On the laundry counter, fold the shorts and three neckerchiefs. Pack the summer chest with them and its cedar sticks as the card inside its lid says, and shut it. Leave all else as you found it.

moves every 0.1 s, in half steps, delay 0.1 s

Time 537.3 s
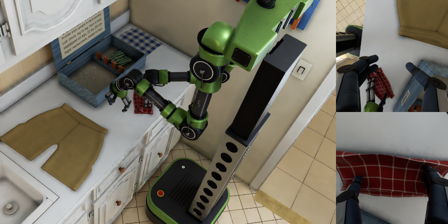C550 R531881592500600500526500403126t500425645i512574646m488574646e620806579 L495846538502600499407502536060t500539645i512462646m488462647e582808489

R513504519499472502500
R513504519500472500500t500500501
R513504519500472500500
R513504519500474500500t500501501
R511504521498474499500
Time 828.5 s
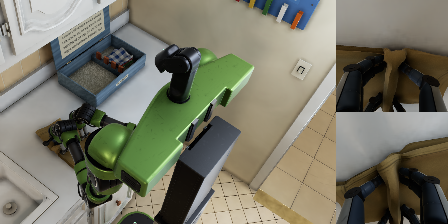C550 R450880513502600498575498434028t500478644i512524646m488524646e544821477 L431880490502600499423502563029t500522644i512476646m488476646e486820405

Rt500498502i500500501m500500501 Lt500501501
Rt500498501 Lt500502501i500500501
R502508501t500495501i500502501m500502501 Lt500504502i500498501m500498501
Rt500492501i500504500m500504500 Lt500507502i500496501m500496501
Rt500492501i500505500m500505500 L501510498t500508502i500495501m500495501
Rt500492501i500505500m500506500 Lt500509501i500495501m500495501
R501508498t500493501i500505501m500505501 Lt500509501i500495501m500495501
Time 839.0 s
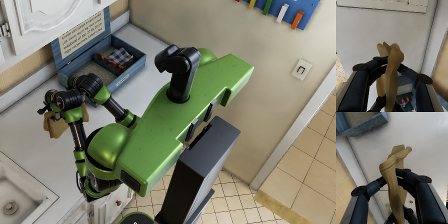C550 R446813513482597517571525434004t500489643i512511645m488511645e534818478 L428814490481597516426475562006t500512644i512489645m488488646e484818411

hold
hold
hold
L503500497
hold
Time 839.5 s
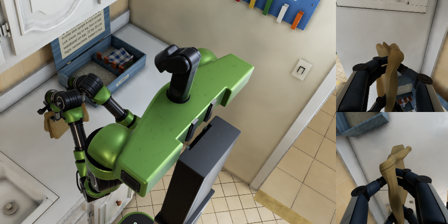C550 R446813513481597517571526434004t500489643i512511645m488511645e535818478 L428814490481597516426475562006t500512644i512489645m488488646e484818411

hold
hold
hold
hold
hold
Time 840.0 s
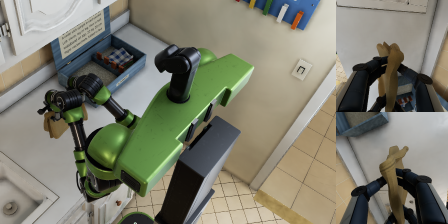C550 R446813513481597517571526434004t500489643i512511645m488511645e535818478 L428813490481597516426475562006t500512644i512489645m488488646e484818411

hold
hold
hold
hold
hold
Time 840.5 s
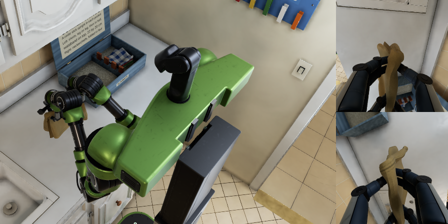C550 R446813513481597517571526434004t500489643i512511645m488511645e535818478 L428813490481597516426475562006t500512644i512489645m488488646e484818411

hold
B500498500
B500491500
B500482500
B500473500
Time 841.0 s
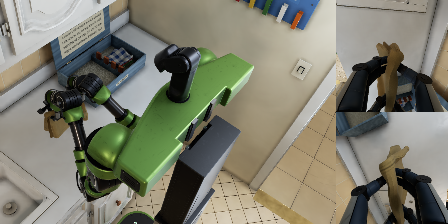C550 R447813514482597518571526434004t500489643i512511645m488511645e537818481 L429814491481597517425475562006t500512644i512489645m488488646e486818414

B501465500
B501457500
L504500501 B501451500
B501446500
B501441500
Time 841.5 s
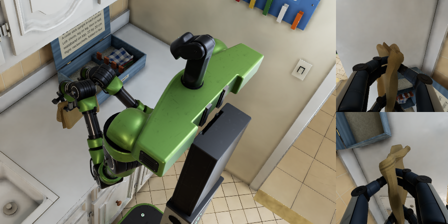C550 R460813533481597518571526434004t500489643i512511645m488511645e551818500 L442813510481597516426475562006t500512644i512489645m488488646e500818433

R504500501 B501437500
B501435500
B501434500
B500434500
B500435499
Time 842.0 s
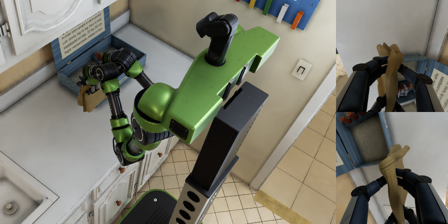C550 R481813562481597517571525434004t500489643i512511645m488511645e571818529 L463813538481597516426475562006t500512644i512489645m488488646e521818462

B501438499
B501442500
B501447500
B501453500
B501460500
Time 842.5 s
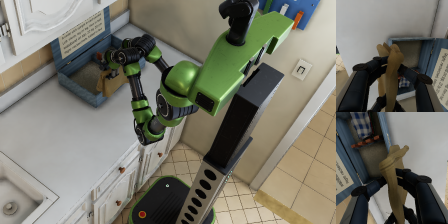C550 R500813588481597517571525434004t500489643i512511645m488511645e589818554 L482813565480597516426475562006t500512644i512489645m488488646e539818487

B500467500
B500476500
B500485500
B500493500
hold
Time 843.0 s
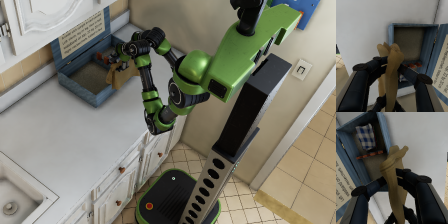C550 R508813599481597517571525434004t500489643i512511645m488511645e596818563 L490813576480597516426475562006t500512644i512489645m488488646e546818496

hold
hold
hold
hold
hold
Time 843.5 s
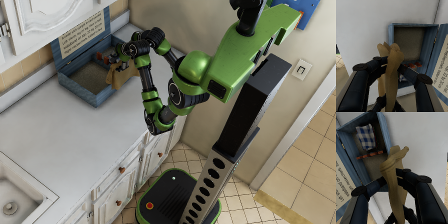C550 R508813599481597517571526434004t500489643i512511645m488511645e596818563 L489813575481597516426475562006t500512644i512489645m488488646e545818496

hold
hold
hold
hold
hold
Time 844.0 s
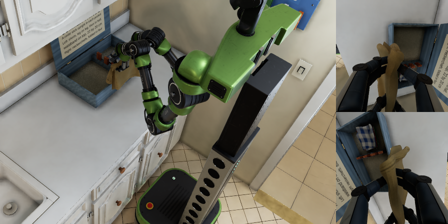C550 R508813599481597517571526434004t500489643i512511645m488511645e596818563 L489813575481597516426475562006t500512644i512489645m488488646e545818496

hold
hold
hold
hold
hold
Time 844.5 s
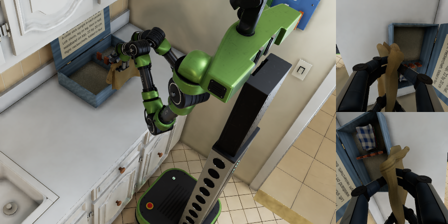C550 R508813599481597517571526434004t500489643i512511645m488511645e596818563 L489813575481597516426475562006t500512644i512489645m488488646e545818496

hold
hold
hold
hold
R490500499 L490500499
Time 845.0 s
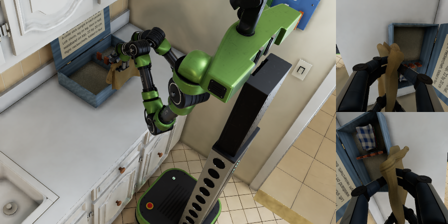C550 R508813599481597517571526434004t500489643i512511645m488511645e596818563 L489813575481597516426475562006t500512644i512489645m488488646e545818496

R477498501502500501500 L477498501502500501500
R459496504503498503500 L459496504503498503500
R448496505505498504500 L448494505503498505500
R441496507505498507500 L440494508505498507500
R438496510505498507500 L440494511505498507500
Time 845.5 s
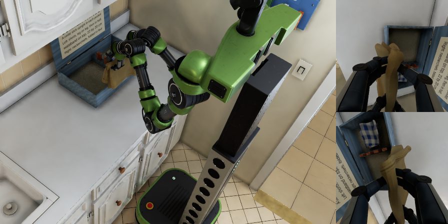C550 R498812600479596519571528435004t500489643i512511645m488511645e590816564 L480812577478596518426472561006t500512644i512489645m488488646e542817498

R440496514505498507500 L441496512505498507500
R441496515505498507500 L443496517505498507500
R443498519505498507500 L443496519505500507500
R446498522506498505500 L446498522506500505500
R448500526505498504500 L448498526506498505500
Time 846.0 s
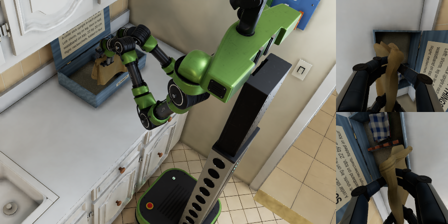C550 R485812604475594522570533437004t500489643i512511645m488511645e582812566 L467812581474594521426467559006t500512644i512489645m488488646e536814501

R448500529503498505500 L449500527
R450502533505496507500 L450502530505498507500
R448502535505496507500 L451504532505498507500
R448504535505498507500 L451504532505496507500
R448504535505498507500 L451504532505496507500
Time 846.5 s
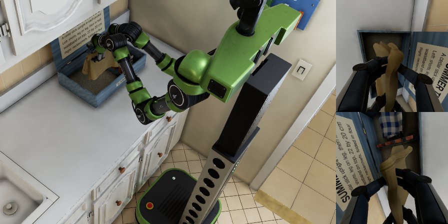C550 R473812611471593524570537440004t500489643i512511645m488511645e575808569 L455812588470593523427463557006t500512644i512489645m488488646e531810506

R450506533505498507500 L451506532t500491496
R451508534506498505500 L453508533505498507500
R453510533505498507500 L453508533505498507500
R453512533505498507500 L454512531505498507500
R454518531505498507500 L455518530505498507500
